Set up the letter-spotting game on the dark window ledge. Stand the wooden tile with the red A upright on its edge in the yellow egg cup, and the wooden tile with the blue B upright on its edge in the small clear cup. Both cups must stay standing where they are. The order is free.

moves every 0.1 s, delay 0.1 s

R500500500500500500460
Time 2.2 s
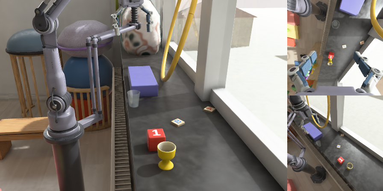C523 R492537474510599489592496540106

R503504499499500500460
R507511496498499499460
R512520493496498497463
R516527491494497496500
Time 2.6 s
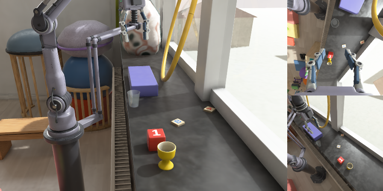C523 R494540473511599487591495541058

R521535490491496494500
R525541488488495492500
R528546486485494491500
R529548485482493490500
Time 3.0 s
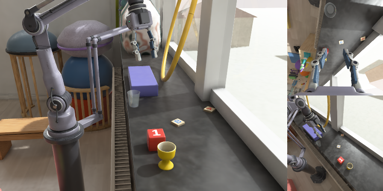C523 R504557468522594473588493548050

R529547486482493490500
R528546487483494491500
R526543488484495493500
R524539488486496494500
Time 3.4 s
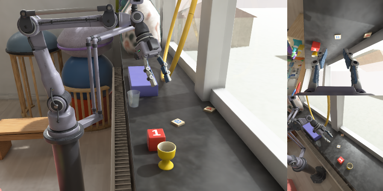C523 R516578462537580453582495557050

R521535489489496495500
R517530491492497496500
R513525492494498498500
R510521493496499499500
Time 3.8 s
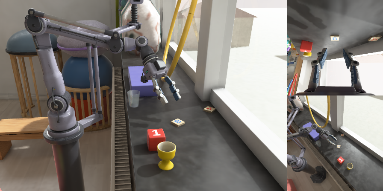C523 R524593458545569443579499562050

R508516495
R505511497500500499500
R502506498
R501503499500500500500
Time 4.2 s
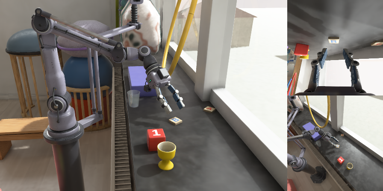C523 R527599456546567442578500562050

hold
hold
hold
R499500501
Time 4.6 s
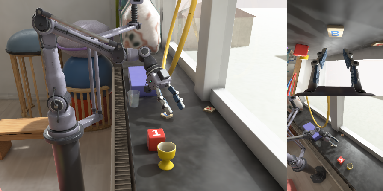C523 R527599455546567442578500562050

R495500506501500501500
R491499511502500502500
R488499515503499502500
R485500517504499503500
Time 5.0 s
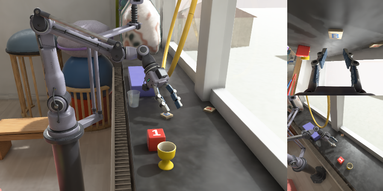C523 R524599459545569443578500562050

R486500517504500503500
R489500514504500503500
R492500511
R494500507501500501500
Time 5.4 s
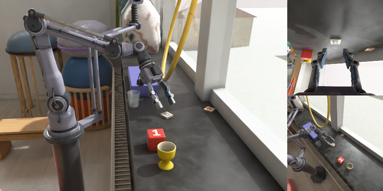C523 R519599465543574448578500563050

hold
hold
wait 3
R501506500500500500495
R501513500
